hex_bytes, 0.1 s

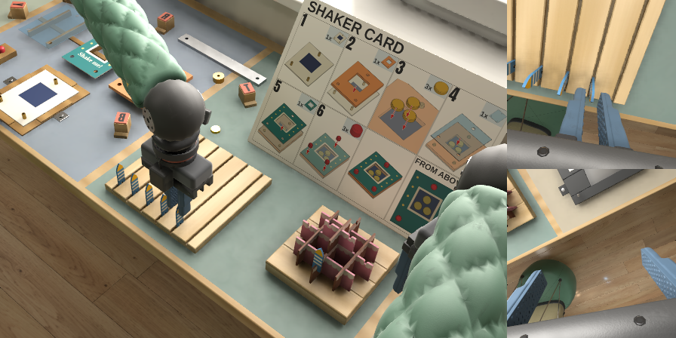R 238 621 364, 0 100 0, 61 0 -79, 110. L -84 836 696, -1 100 0, 78 1 -62, 16. Camera 903, 4 73 68, 100 -5 0

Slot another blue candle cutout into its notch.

8008008008008008000007FE804828800800800DBD
